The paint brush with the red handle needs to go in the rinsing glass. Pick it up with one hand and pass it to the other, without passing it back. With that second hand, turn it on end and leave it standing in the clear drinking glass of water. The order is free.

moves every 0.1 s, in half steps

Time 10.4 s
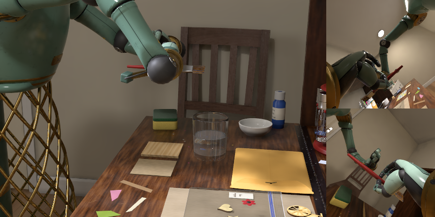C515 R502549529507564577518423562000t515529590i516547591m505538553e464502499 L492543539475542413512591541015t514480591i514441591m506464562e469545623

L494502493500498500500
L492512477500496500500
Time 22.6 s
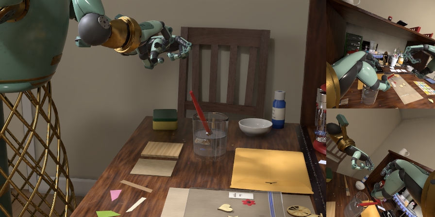C515 R499536498540576551558436550017t513519590i514560591m505537562e449477489 L503542516505541409404527507019t514482590i514439591m505463562e472545610

done
